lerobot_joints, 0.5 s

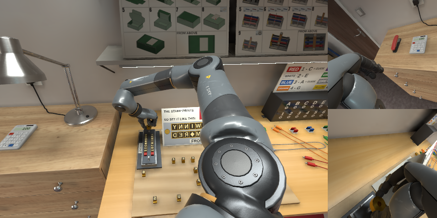R joints 75 76 -95 80 -104 93 -43, 512 -449 957, 0 0 -100, -45 -90 0, 12, tips 17 26 123, 25 65 125, 6 45 64, -14 43 57. L joints 65 66 -26 116 70 -102 52, 569 208 1303, 0 0 -100, -100 0 0, 96, tips 17 13 122, 29 -106 123, 6 -107 125, -18 -107 121. Torso joints 725. Base. Head -51 38. Camera 105 -67 1493, 50 -62 -61, -78 -63 0
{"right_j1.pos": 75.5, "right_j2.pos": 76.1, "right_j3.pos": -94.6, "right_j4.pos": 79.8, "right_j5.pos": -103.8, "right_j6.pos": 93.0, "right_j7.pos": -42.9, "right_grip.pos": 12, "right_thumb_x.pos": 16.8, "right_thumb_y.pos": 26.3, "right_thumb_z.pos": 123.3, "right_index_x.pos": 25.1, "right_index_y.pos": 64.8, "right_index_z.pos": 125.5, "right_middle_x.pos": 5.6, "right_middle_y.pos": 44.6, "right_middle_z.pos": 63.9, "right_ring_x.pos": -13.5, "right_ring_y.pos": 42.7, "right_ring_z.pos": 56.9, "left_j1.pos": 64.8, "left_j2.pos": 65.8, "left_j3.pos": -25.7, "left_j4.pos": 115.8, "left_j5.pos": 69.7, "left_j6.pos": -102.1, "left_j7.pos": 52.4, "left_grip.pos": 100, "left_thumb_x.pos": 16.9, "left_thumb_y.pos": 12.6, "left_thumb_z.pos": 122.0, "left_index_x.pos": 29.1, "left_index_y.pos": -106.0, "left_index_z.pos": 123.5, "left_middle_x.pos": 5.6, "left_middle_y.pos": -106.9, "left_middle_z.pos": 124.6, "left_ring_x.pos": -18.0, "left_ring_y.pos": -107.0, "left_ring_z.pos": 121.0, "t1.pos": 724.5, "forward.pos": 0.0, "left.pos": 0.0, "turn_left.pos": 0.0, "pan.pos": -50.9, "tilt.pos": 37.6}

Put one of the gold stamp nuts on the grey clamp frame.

{"right_j1.pos": 74.9, "right_j2.pos": 75.4, "right_j3.pos": -94.7, "right_j4.pos": 79.3, "right_j5.pos": -104.0, "right_j6.pos": 92.4, "right_j7.pos": -42.6, "right_grip.pos": 0, "right_thumb_x.pos": 18.1, "right_thumb_y.pos": 32.9, "right_thumb_z.pos": 122.1, "right_index_x.pos": 24.0, "right_index_y.pos": 58.0, "right_index_z.pos": 123.8, "right_middle_x.pos": 5.6, "right_middle_y.pos": 44.4, "right_middle_z.pos": 64.2, "right_ring_x.pos": -13.6, "right_ring_y.pos": 42.7, "right_ring_z.pos": 57.3, "left_j1.pos": 64.8, "left_j2.pos": 65.8, "left_j3.pos": -25.7, "left_j4.pos": 115.8, "left_j5.pos": 69.7, "left_j6.pos": -102.1, "left_j7.pos": 52.4, "left_grip.pos": 100, "left_thumb_x.pos": 16.8, "left_thumb_y.pos": 12.6, "left_thumb_z.pos": 122.0, "left_index_x.pos": 29.1, "left_index_y.pos": -106.0, "left_index_z.pos": 123.5, "left_middle_x.pos": 5.6, "left_middle_y.pos": -106.9, "left_middle_z.pos": 124.6, "left_ring_x.pos": -18.0, "left_ring_y.pos": -107.0, "left_ring_z.pos": 121.0, "t1.pos": 724.6, "forward.pos": 0.2, "left.pos": 0.0, "turn_left.pos": 0.0, "pan.pos": -50.7, "tilt.pos": 37.6}
